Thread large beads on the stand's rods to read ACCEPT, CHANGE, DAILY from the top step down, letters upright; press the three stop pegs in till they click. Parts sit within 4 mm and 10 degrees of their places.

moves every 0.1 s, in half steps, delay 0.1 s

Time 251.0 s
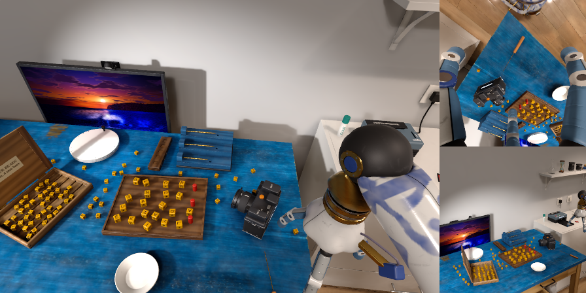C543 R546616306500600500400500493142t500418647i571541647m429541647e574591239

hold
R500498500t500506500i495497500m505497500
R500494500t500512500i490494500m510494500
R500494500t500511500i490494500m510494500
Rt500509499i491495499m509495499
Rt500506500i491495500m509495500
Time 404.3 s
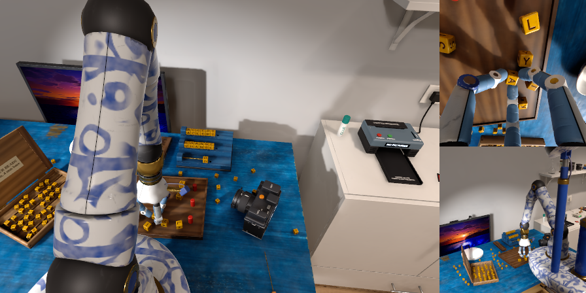C543 R458674364497600492441492419019t500482647i516509647m485508647e468534346

R500498500
R500492500m504498498
R500480500
R501452502500504500500
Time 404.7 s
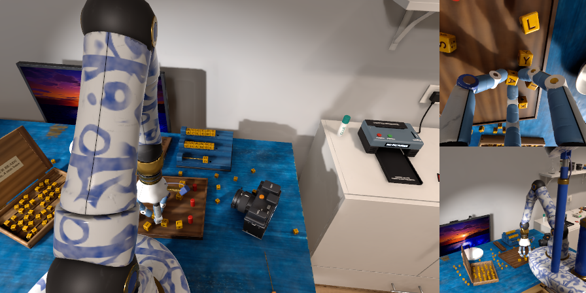C543 R458673365497600492441492419018t500483646i515509646m486508646e468534345

R507428508500510500500
R517422520500528497500
R527432535500550494500
R538456547500568494500
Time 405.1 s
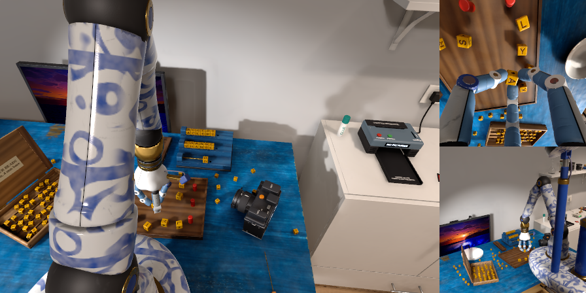C543 R460660366497600493433493426018t500483646i515509646m486508646e469525334

R544482554500578494500e492504507
R545496559503582495500e491512521
R544500557503584495500e494516526
R545500556503584495500
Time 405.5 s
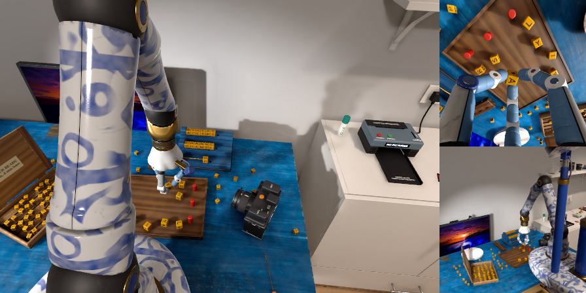C543 R469654378497600496403496474018t500483646i515509646m486508646e468525334

R545500556505582496500
R547500557505582496500
R545500556503584497500
R544500557504584499500
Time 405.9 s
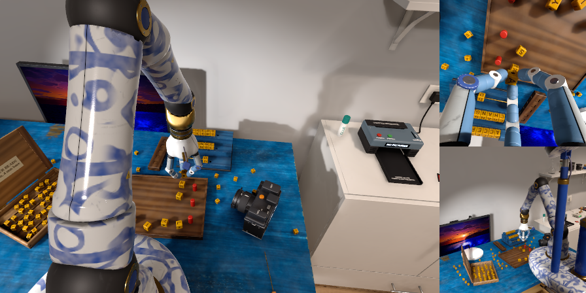C543 R479654391498600500407499538018t500483646i515509646m486508646e467529340

R545500556504582499500
R545500556506582500500
R545502556506584500500
R545504556506584500500
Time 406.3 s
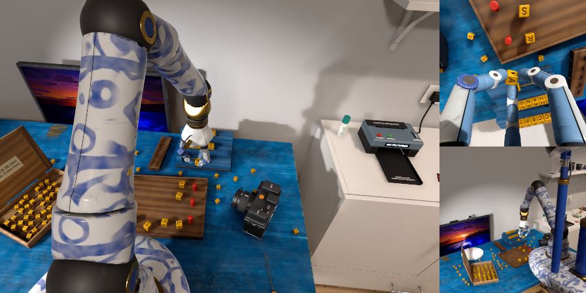C543 R489654403499600503448497586018t500483646i515509646m486508646e467536347

R544508554507582502500
R540512550505576503500e496542535
R535516544505564503500
R523512530504542502500
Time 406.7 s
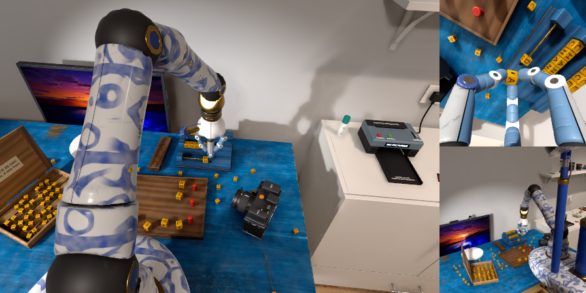C543 R499655415500600507508493599018t500483646i515509646m486508646e466544355

R513504515503524500500
hold
hold
hold
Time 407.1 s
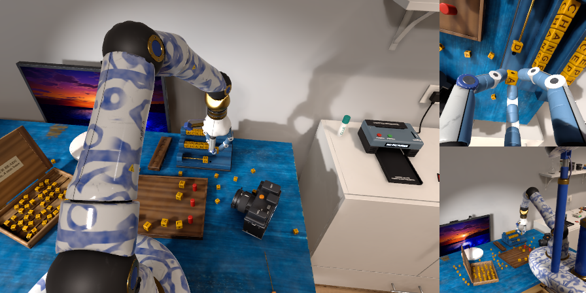C543 R503657420501600508530492595018t500483646i515509646m486508646e466549358

R500502500
R500508500
R498522501500502500500
R497536503500504497500
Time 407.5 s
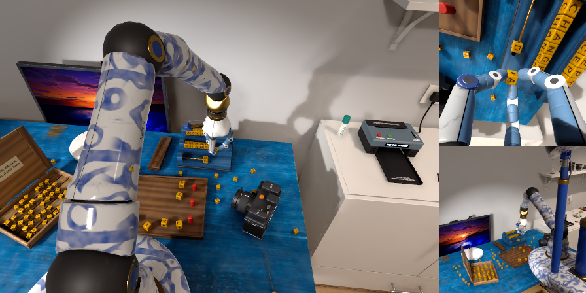C543 R503658420501600509530491595018t500483646i515509646m486508646e467549358

R495544504500504497500
R495544504
R500534503499502498500
R500522500
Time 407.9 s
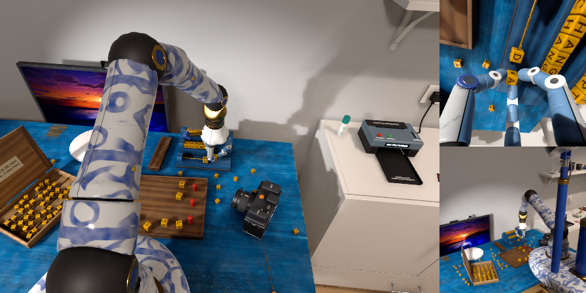C543 R502668421502600508532491594018t500483646i515509646m486508646e466554362

R494512500
R492504499
R487500500
R483498502
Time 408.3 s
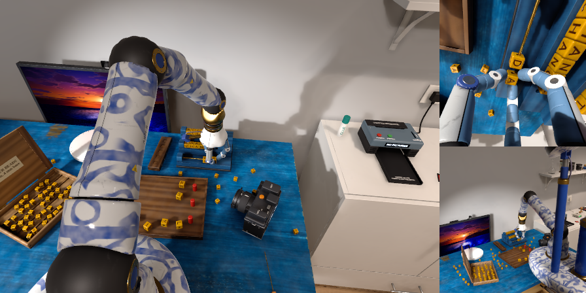C543 R501670421503600508533492594018t500483646i515509646m486508646e466556363

R480498501
R480500501
R480500501
R481498503
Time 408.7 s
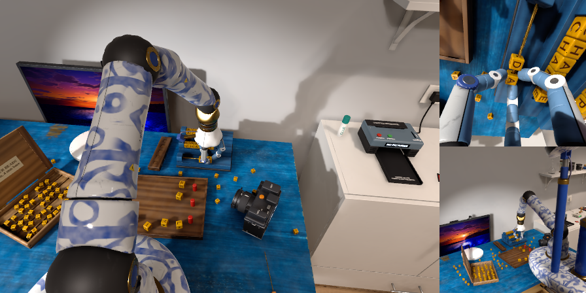C543 R496670421503600508533492594018t500483646i515509646m486508646e463556363

R486498502
R493500501
hold
hold
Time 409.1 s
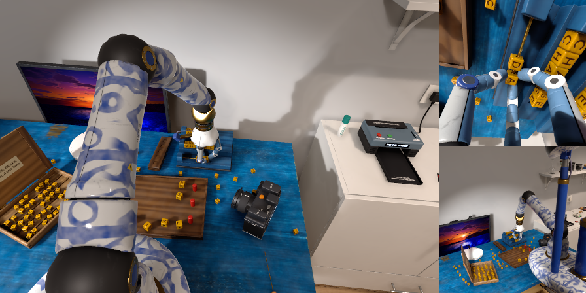C543 R494670422503600508533492594018t500483646i515509646m486508646e461556363

hold
Rt500502499i497498499m503498499
Rt500501500i499499500m501499500
Rt500499500i501500500m499500500
Rt500499500i501501500m499501500
Rt500498500i501501500m499501500
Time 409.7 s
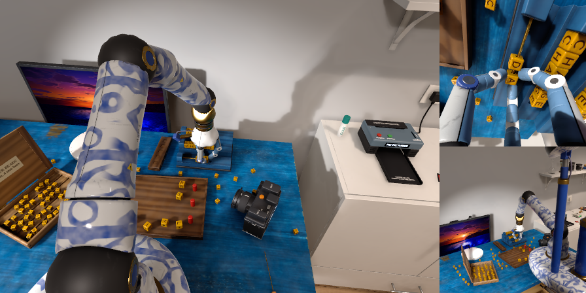C543 R494670422503600508533492594020t500482646i516509647m485508646e462556363

hold
R500498500
R500488500t500501500
R499474498t500501500i501500500m498501500
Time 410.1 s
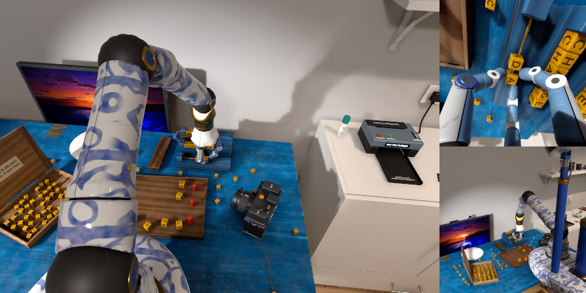C543 R494670422503600508533492594023t500480646i517510647m484508646e462556363

R496448493500492500500t500499500
R490428482499480498500m498502500
R477432464496456498500m499501500
R467450446493434498500i500501500e494440453
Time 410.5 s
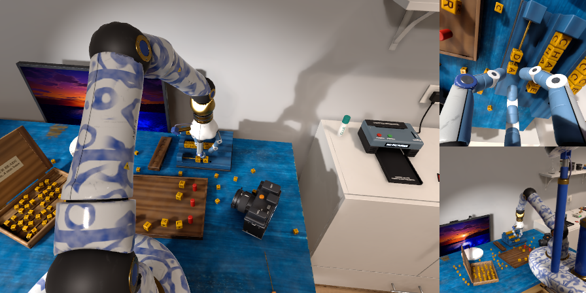C543 R493659420503600508526491596024t500480646i518510647m483509646e460548358

R462472435493420498500e498448454
R457490429494412500500e503454458
R456498427493412501500e507460459
R456500427493412501500
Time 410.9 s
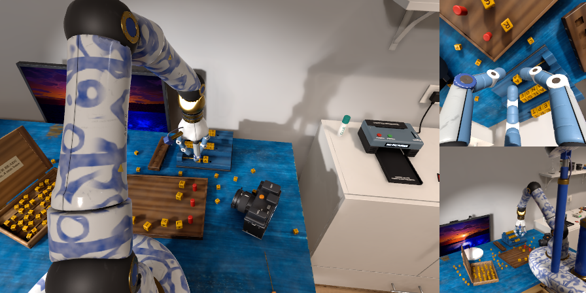C543 R484652406501600505468495595025t500479646i518511647m482510646e460535348

R456500427493412501500
R456498427494412500500
R456500427494412502500
R457502426495412504500
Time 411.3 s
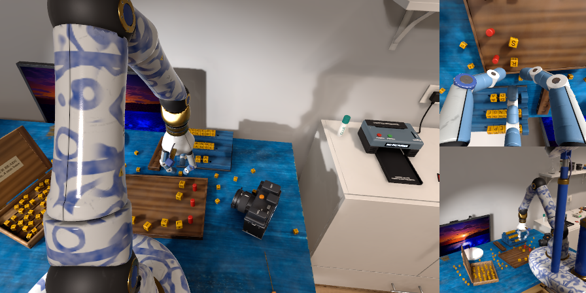C543 R474652390499600501416499554025t500479646i518511647m482510646e462528338

R457512429497412505500
R456524427495412507500
R456542427495412507500
R457556429497414505500
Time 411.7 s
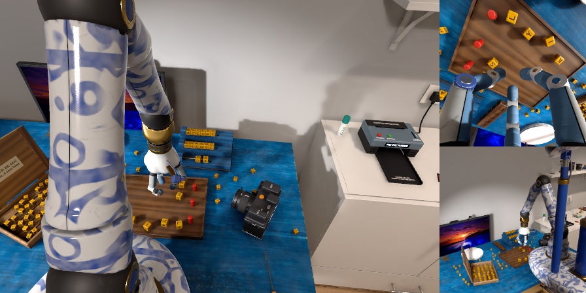C543 R464655373497600497401497489025t500479646i518511647m482510646e465524333

R460552432498418507500
R465540441499428508500
R476522460500452506500
R487508479500476503500
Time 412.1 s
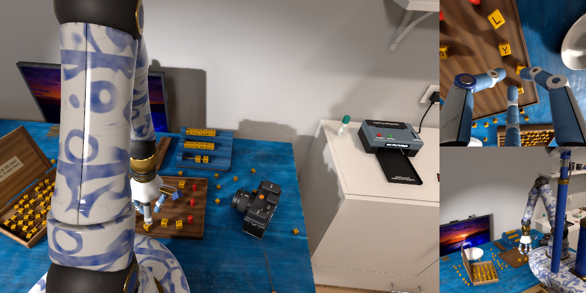C543 R456666359496600493426492433025t500479646i518511647m482510646e466527337

R495500491498490501500
hold
hold
hold
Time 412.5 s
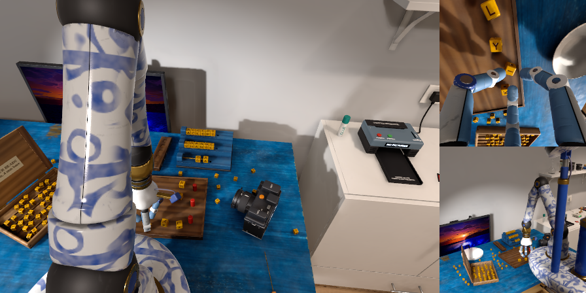C543 R454667356495600492435491424025t500479646i518511647m482510646e466528338

R501506502
R501512502
R501522502500498500500
R500530500
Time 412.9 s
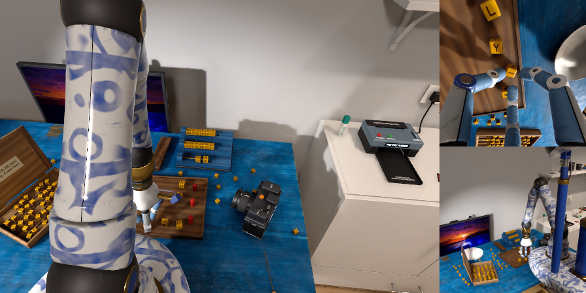C543 R454669356495600492435491424025t500479646i518511647m482510646e466529339

R500524500
R500514500
R500506500
hold
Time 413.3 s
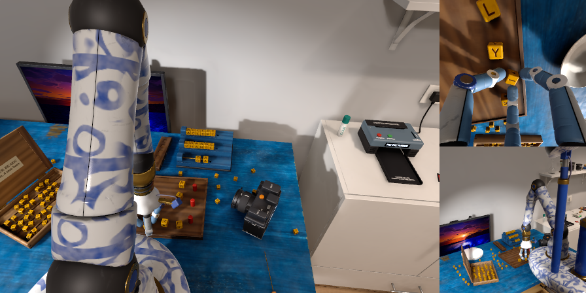C543 R454674356495600492436491424025t500479646i518511647m482510646e465533344

hold
Rt500502500i497498500m502499500
Rt500505500i495497500m504498500
Rm504498500
Rt500505500i495497500m504498500
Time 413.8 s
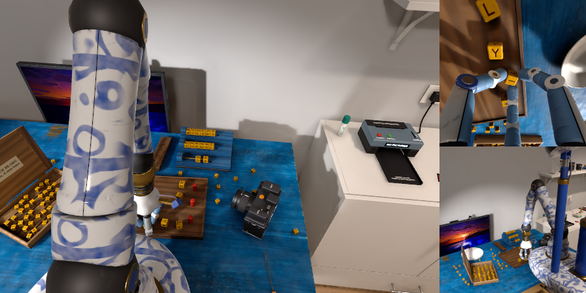C543 R454674356495600492436491424020t500482647i515509647m484509647e465533344

Rt500502499i496497498m503498498
Rt500503498i494496496m505497497
hold
R500490500m505498498
R501476502
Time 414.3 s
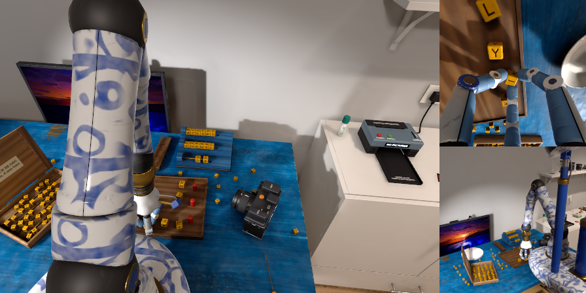C543 R454674356495600492436491424018t500482646i514508647m485508646e465533344

R503448503502504499500e504462449
R508420509502512499500e504446425
R521414527500534497500e506452424
R536426548499556496500e504468444
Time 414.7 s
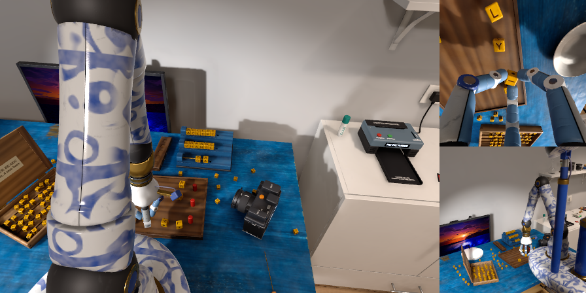C543 R455663357496600493432492427018t500482646i514508647m485508646e466525334

R546454563500572494500
R554480569502584493500
R558494574502588496500
R557498575503588495500
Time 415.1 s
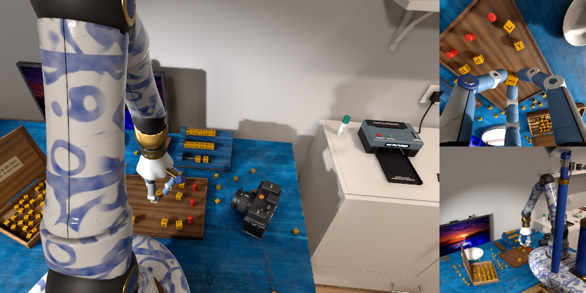C543 R464652369497600496405496471018t500482646i514508647m485508646e466521328

R555502574503588495500
R555502574505588496500
R557500572503588497500
R557500572504588499500
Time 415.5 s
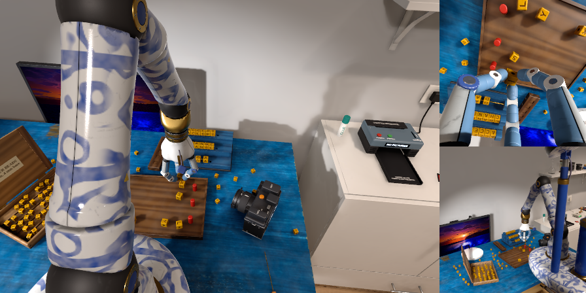C543 R477652386498600500407498537018t500482646i514508647m485508646e467527336

R555502574506588498500
R554502572506588500500i495498498m505499498
R554506572506588500500e495542546
R556514571506586500500e495550549
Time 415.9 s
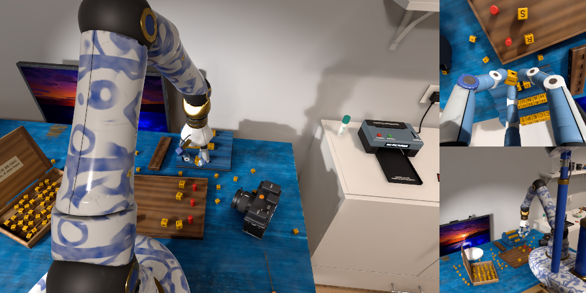C543 R490652402499600504452496587018t500483646i514508647m485508646e468534345

R552522566507580502500e501554547
R547526560507572502500
R531518539504550502500
R515508521504526502500
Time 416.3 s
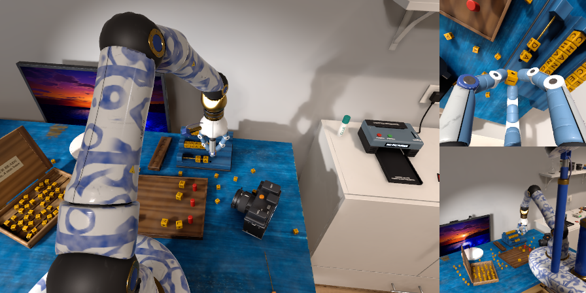C543 R501656417500600507511493599019t500483646i514509647m485508646e468546356

hold
R501500502502502499500
R500498500
hold
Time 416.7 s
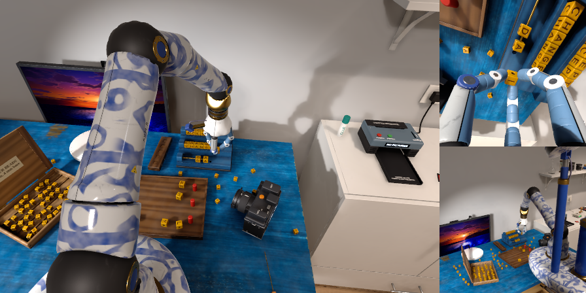C543 R503657420501600509523491597019t500483646i514509647m485508646e468549358

hold
hold
R500504500
R500510500
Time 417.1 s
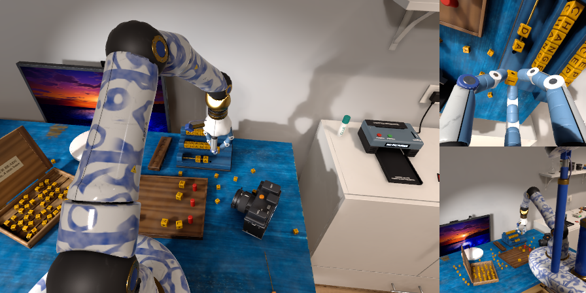C543 R503657420501600509523491597019t500483646i514509647m485508646e468548358

R497524500500502500500
R496536501
R497544503500502497500
R497544503500504497500
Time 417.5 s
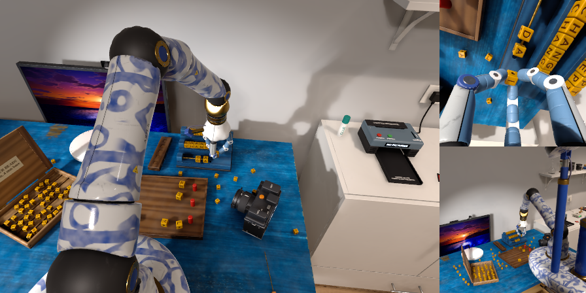C543 R503663420501600509524491597019t500483646i514509647m485508646e468551359

R497534500
R497522500
R494510500
R490502501
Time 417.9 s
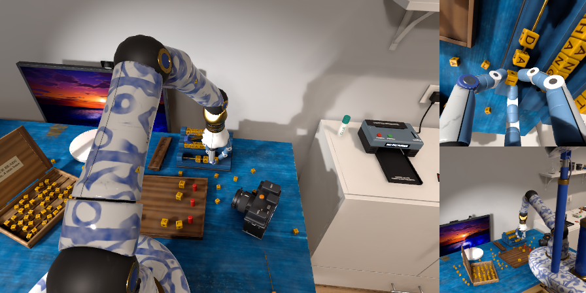C543 R502670421503600509526491596019t500483646i514509647m485508646e468556362

R484498500
R480498501
R479500503
R480500501
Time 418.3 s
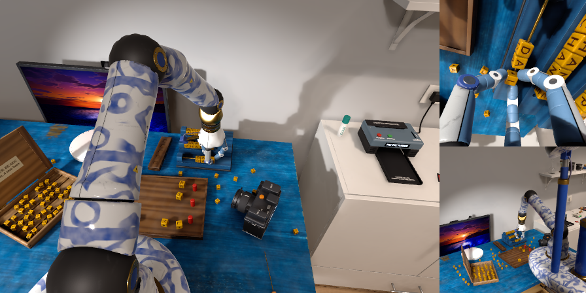C543 R498670421503600509525491596019t500483646i514509647m485508646e466555362

R480500501
R480500501
R486500502
R493500501
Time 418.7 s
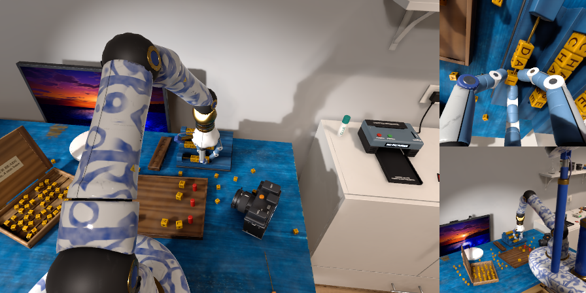C543 R494670421503600509525491596019t500483646i514509647m485508646e464555362

hold
hold
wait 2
Ri496498499m503498499
Rt500501500i499499500m501499500
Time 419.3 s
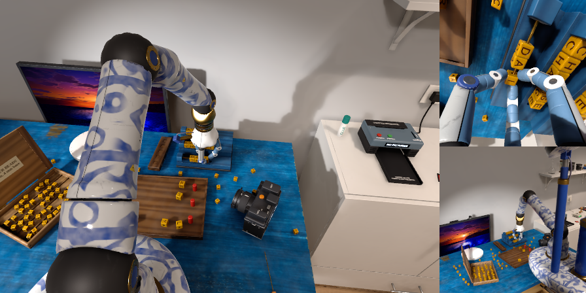C543 R494670422503600509526491596019t500483646i514509647m485508646e463555362

Rt500499500i501500500m499500500
Rt500498500i501501500m499501500
Rt500498500i502501500m498501500
Rt500498500
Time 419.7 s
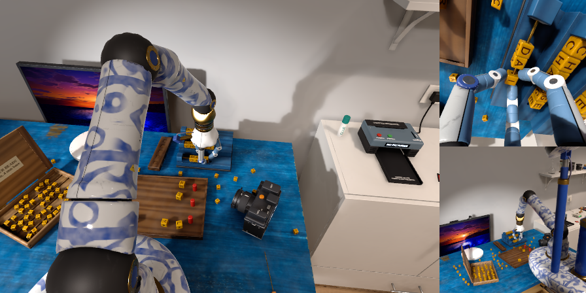C543 R494670422503600509526491596021t500481646i516509647m484509647e463555362

Rt500499500i502501500
Rm500501500
R500498500m500501500
R500490500
R499476498i500500499
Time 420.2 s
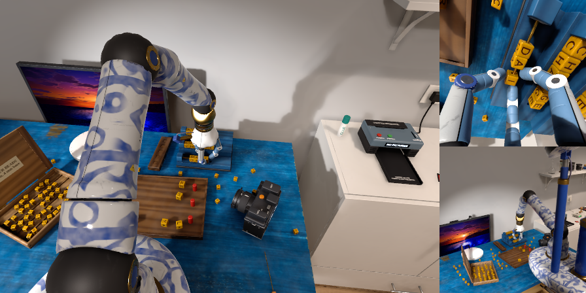C543 R494670422503600509526491596025t500480646i518510647m483510647e463555362

R497452490500504500500
R495434478498512501500
R487440448498530501500
R479458420498546501500t500499500
